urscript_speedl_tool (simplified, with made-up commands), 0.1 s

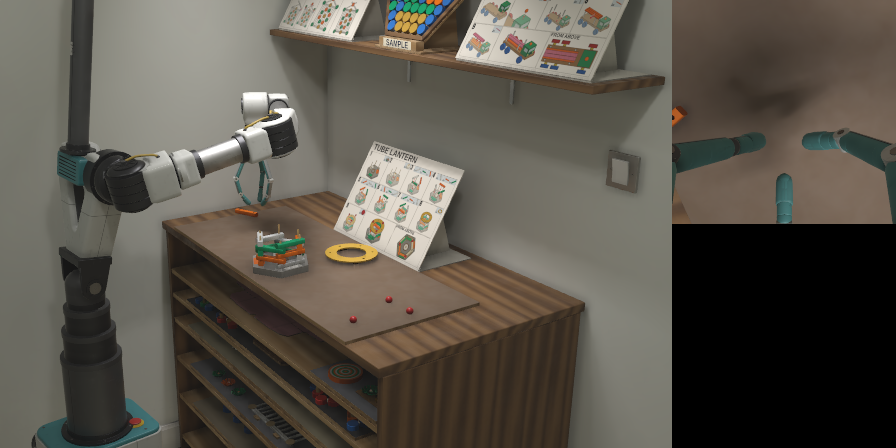R -240 759 2499, 0 100 -1, -23 -1 -97, 37, tips 0 -25 199, 21 13 199, -21 13 199. Base. Camera 863, 0 32 95, 100 0 0

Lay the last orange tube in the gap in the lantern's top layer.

speedl(in_tool([-0.144, -0.187, 0.049, 0.02, 0.08, 0.53]), a=5)
rq_move(200)
set_thumb([0.000, 0.000, 0.000])
set_index([0.000, 0.000, 0.000])
set_middle([0.000, 0.000, 0.000])
set_base([0.000, 0.000, 0.00])
